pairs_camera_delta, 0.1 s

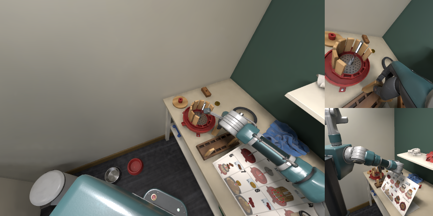R 308 95 675, 1 60 80, 56 -66 49, 0, tips 15 34 124, 16 53 126, 7 45 63, -10 42 56, -21 41 51. Base. Camera 763, 0 -60 -80

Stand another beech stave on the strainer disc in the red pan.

position x=+3 y=-15 z=+11 rotation rx=+0.0 ry=+6.4 rz=+7.7 grip=-1 thumb thumb_x=+2 thumb_y=+15 thumb_z=-5 index index_x=+3 index_y=-14 index_z=-5 middle middle_x=+0 middle_y=+0 middle_z=+0 ring ring_x=+0 ring_y=+0 ring_z=+0 little little_x=+0 little_y=+0 little_z=+1 | base forward=+0 left=+0 turn_left=+0.0
